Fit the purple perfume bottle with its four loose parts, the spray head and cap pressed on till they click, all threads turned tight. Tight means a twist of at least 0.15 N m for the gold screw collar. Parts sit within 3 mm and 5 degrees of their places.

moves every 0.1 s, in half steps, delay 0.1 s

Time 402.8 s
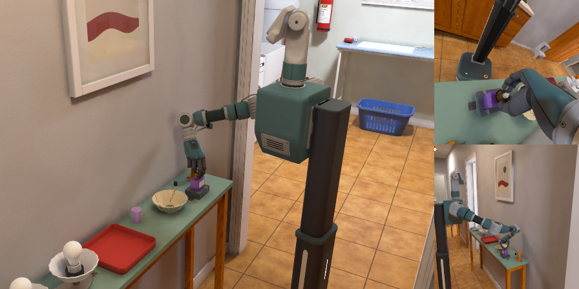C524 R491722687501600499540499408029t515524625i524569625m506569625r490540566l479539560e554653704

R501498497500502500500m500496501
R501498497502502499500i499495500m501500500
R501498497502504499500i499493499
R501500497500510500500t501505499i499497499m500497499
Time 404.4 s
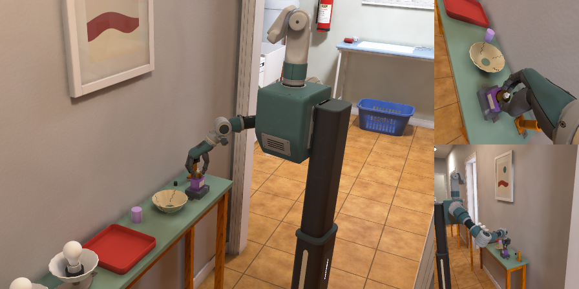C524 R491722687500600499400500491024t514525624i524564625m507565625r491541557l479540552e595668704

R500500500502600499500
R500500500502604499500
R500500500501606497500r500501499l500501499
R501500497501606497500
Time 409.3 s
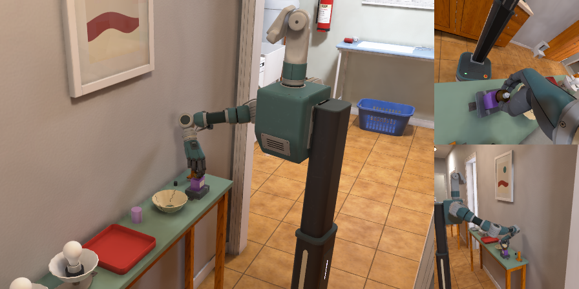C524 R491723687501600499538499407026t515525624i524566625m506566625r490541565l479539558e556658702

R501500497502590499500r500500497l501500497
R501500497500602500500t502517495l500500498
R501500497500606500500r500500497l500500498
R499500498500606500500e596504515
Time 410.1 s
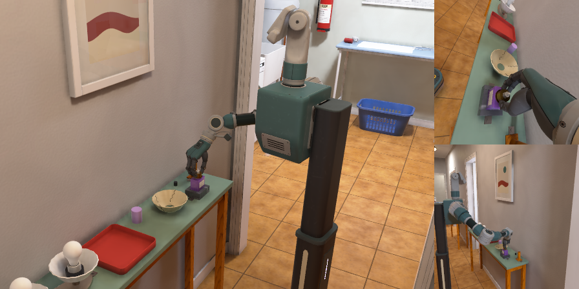C524 R491723688500600500414500449024t514527624i524566625m507566625r491541558l479540552e592665707

R499500498500592500500
R499500498502596499500
R499500498502602499500
R499500498502606499500
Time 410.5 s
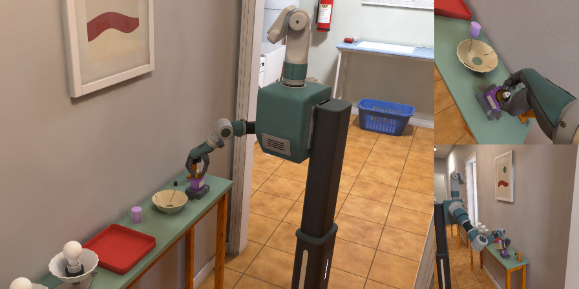C524 R491723688500600499400500506024t514527624i524566625m507566625r490542556l478541552e596674700

R499500498502606499500
R500500500502606499500
R500500500501606497500
R502500499503606497500
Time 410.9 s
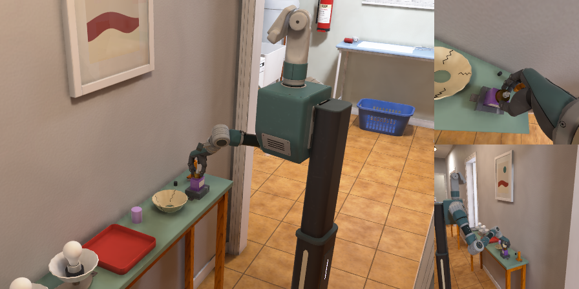C524 R491723688499600499433500574024t515526624i524566625m507566625r490542556l478541552e589688683

R501500497503604497500
R503500497501572497500
R503500497501530497500
hold
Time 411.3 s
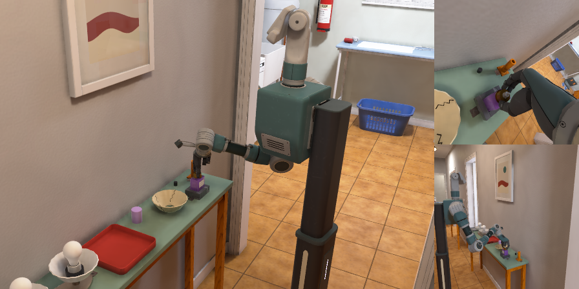C524 R491723687499600500494500600024t515526624i524566625m507566625r490542556l478541552e574695668

hold
Rt503518495m499492497r500501499l500501499
Rt503517496i498492498
Rt501508498i499496499m500496499
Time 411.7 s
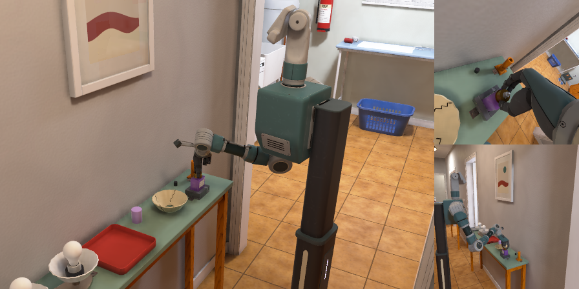C524 R492723688500600501497499600024t515526624i524566625m506566625r490542556l478542551e573695667

Rt499500500i501500500m501500500r500499501l500499501
R499500498500496500500t500499500i500501500m501501500
R499500498500490500500t500499500i500502500m500502500
R499498498500464500500t500499500i500503500m500503500e530492534
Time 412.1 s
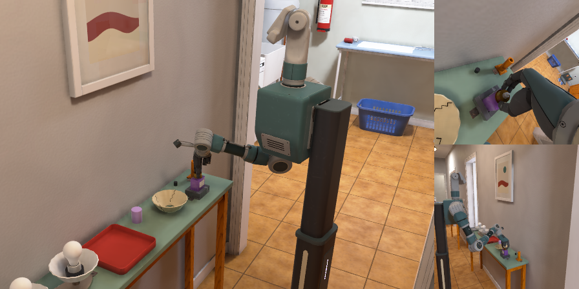C524 R491723688500600501496499600027t515524625i525566625m507567625r490542556l478541551e573695667

R500498500500428500500t500498500i500504500m500504500
R503498501500406500500t500496500i500505500m500504500r500500503l501499502
R501500497501400502500m500503500r500499504l501498503e577462578
R499500496499400503500l501498504
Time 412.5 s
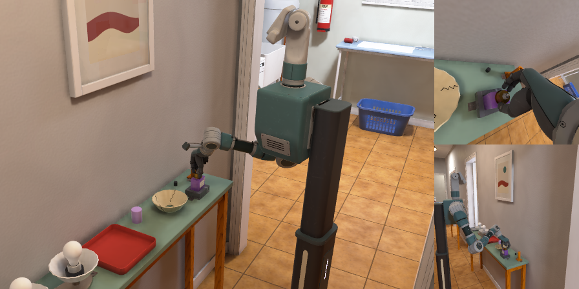C524 R491723688501600501453500588035t515521625i524571625m507571625r490541557l478541552e584692677

R499498496498398501500t500501500r500499505l501499505
R498496494498398501500
R499498496499398503500i499500500r500500504
R499498496499402503500l500500502
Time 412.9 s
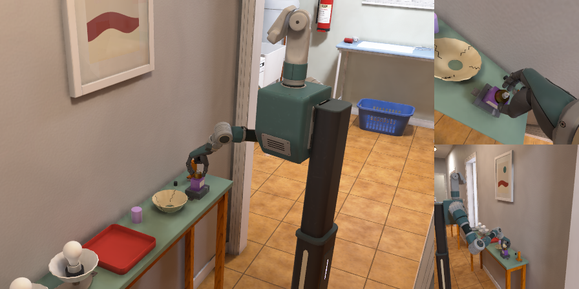C524 R491723688501600500406501533037t515520625i524573625m507572625r490540563l479539558e595680694

R499496496499408503500r500500502
R499498496499412503500e474444544
R499498498498410501500
R499498498498408501500
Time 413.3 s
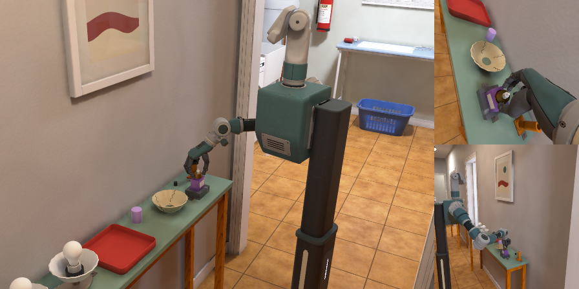C524 R491723688501600501406501465037t515521625i523573625m507572625r490540566l479539560e593668705

R498498494498404501500
R500498494498400501500
R500496494499398503500
R500496496501408502500
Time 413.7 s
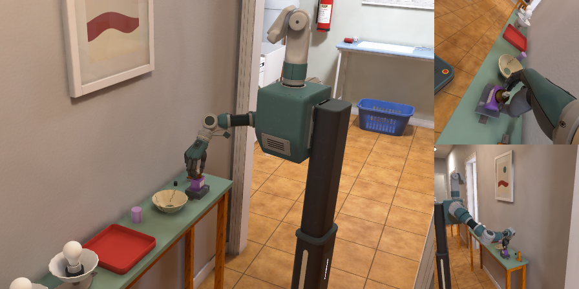C524 R491723687501600500451500413037t515521625i523573625m507572625r490540566l479539560e579664706

R501498497500444500500
hold
hold
R501498497
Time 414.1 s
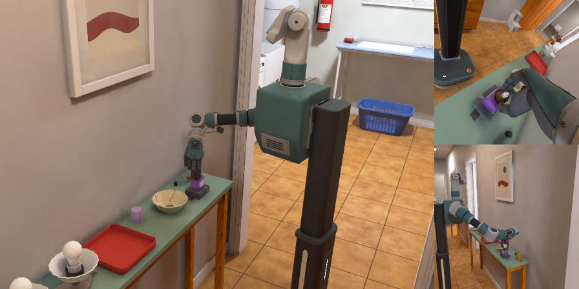C524 R491723687500600499492499400037t515521625i523573625m507572625r490540566l479539560e568663704

Rt500504500i500497500m500497500
Rt500506500i500495500m500495500
Rm500495500
R501500497502502499500t500500499i500495500m500495500
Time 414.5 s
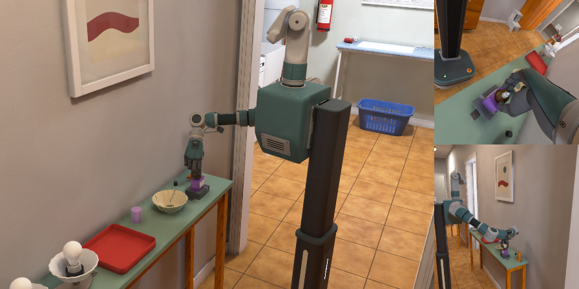C524 R491723687500600499492499400032t515523625i523570625m507570625r490540566l479539560e568663704

Rt500499500i500495500m500495500
R500500496500502500500i500495500m500495500
R501498497t500504499i500499499m500499499
R502498499500506500500t501512498i500497499m499498499r500500498l500501498
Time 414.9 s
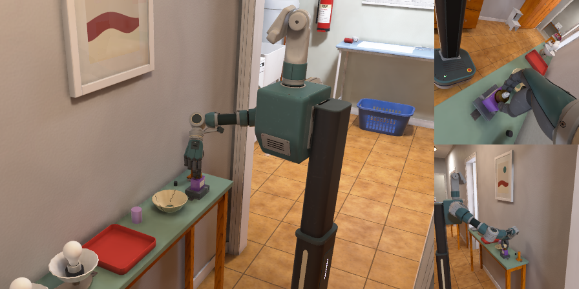C524 R491723687501600499491500400027t515522625i524565626m507564626r490540566l479539560e568663704

R500500500500518500500t502518495i499494498m499495497r500500497l501500497
R499500498500550500500t502518496i499492498m499493497r500500497l501501497
R501500497502582499500i499490498m500491497r500500497l501501497
R504498499502598499500r500500497e588506512
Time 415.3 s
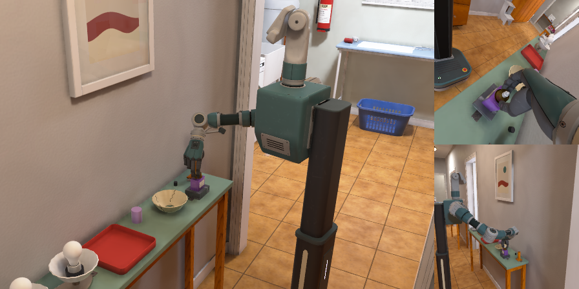C524 R490723687501600499473500404024t515526624i524567625m506564625r490540563l479539557e573664705

R502500499500602500500m500492498r500500497l500500498
R501500497501600502500r500500497l500500498e574516493
R500500496501598502500e563552463
R501500497500598500500t503517495i498491497r500501497l500501498e551578436
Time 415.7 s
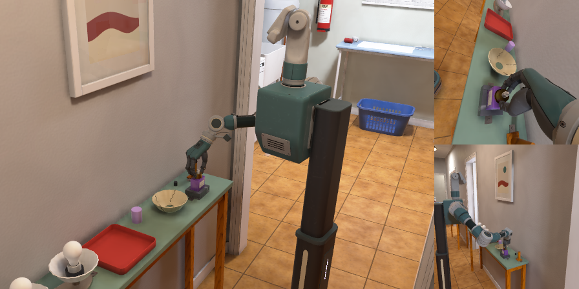C524 R491723688501600500416501446024t514526624i525566626m506564625r490540560l479540554e590666706

R502500499500602500500
R502500499502604499500e512568429
R501500497502602499500r500501499l500501498
R501500497502602499500
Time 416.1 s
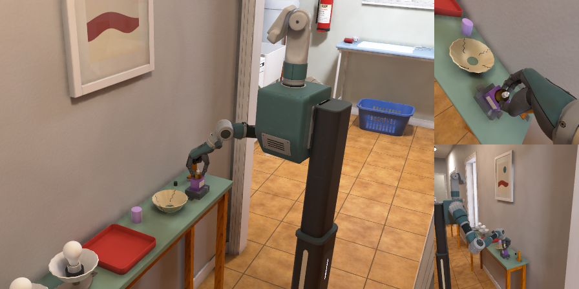C524 R491723688500600500401500516024t514526624i524566625m506564625r490541557l478541552e597681693

R501498497502596499500
R501498497502562499500m500493497r499501499
R501498497502524499500
Rt503514497i498492498m500494498r500501499
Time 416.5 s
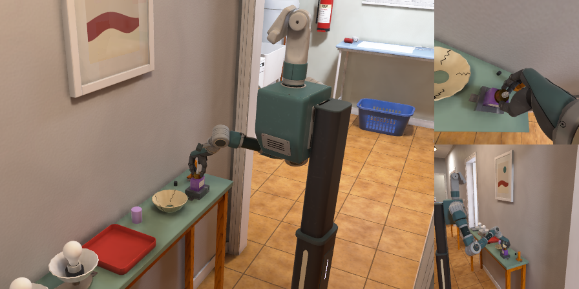C524 R491723688499600500429499571024t514526624i524566625m506564625r490542556l478542551e591692677

Rt503512497i499493498m500496498
Rt502513497m500495498r500501500
R499498498502508499500t502519495i498489497m500492497
R499498498500516500500t502520495i498489497
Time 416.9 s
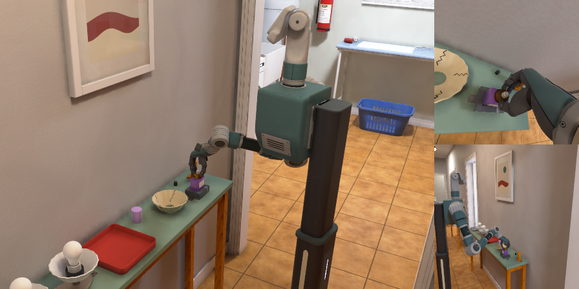C524 R492723688500600501431499572024t515525624i524566625m506564625r490543556l478542550e590692677

R500498496500520500500t503521494i498488497m500491497
R501498497500522500500
R499498498500522500500
R499498498499522498500t503522493i498487496m499490496
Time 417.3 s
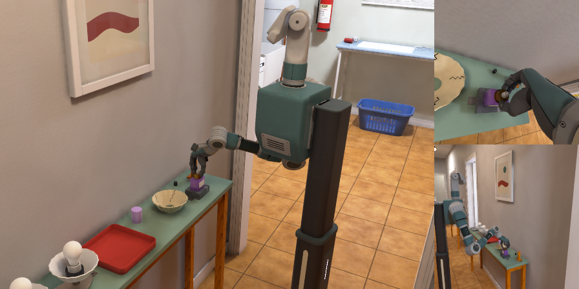C524 R492723688500600501441499581024t515526624i524566626m507564625r490543556l478542550e588694673

R501498497501520497500t504525492i498486495m499489495
R501498497502520499500t505528491i498485495m499488495
R500498496500522500500t506529490i498485495m499487494
R500498496500522500500
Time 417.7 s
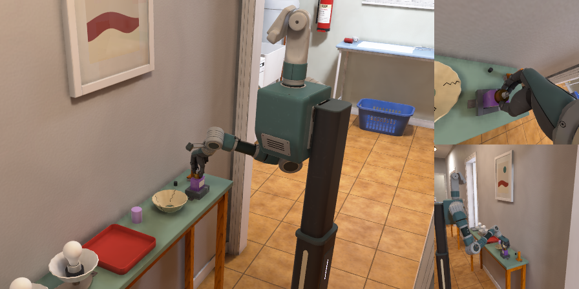C524 R492723688500600501456499590023t513526624i524565625m506563625r490543556l478542550e583696668

R499498498500522500500i497485495
R499498498500522500500
R501498497500516500500
R501498497502510499500e491498499
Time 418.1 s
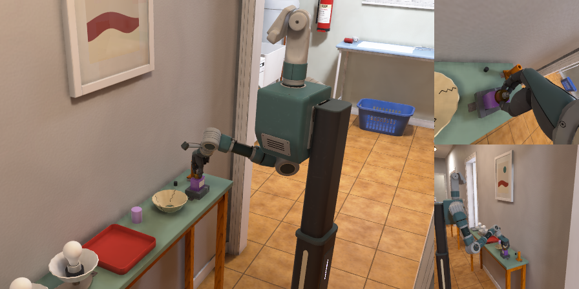C524 R492723688500600500470500595023t512526624i524565625m505564625r490543556l478542550e580697665

R501498497502508499500t509529490
R501498497500508500500
R501498497500508500500
R501498497500508500500
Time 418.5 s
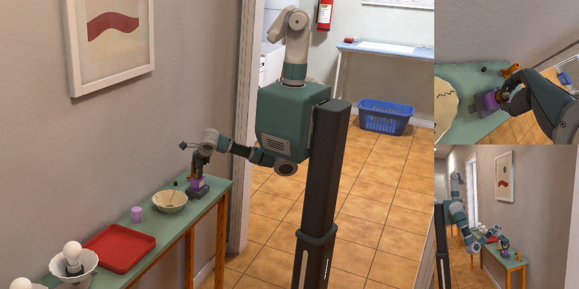C524 R492723688500600501475499597023t512526624i524565625m505563625r490543556l478542550e579697665

R501498497500508500500t510529490i497485495
R501498497500498500500
hold
Rt511529489
